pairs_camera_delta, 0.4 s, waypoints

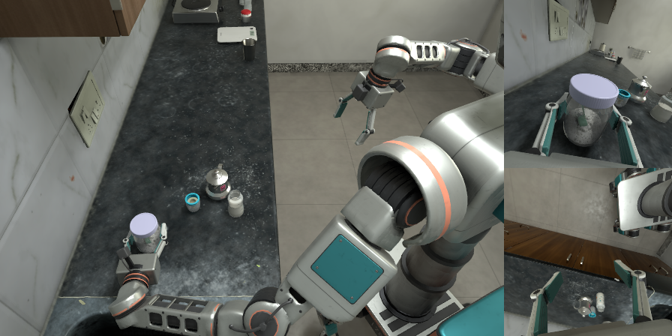R 302 -127 1122, -24 63 74, 42 75 -51, 112. L -310 188 1072, -8 -55 83, 100 -7 5, 79. Camera 986, -1 -68 -73

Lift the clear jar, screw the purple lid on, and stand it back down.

R: position x=+0 y=+0 z=+0 | L: position x=-2 y=+21 z=+21 rotation rx=-0.3 ry=-0.3 rz=-0.3 grip=-9
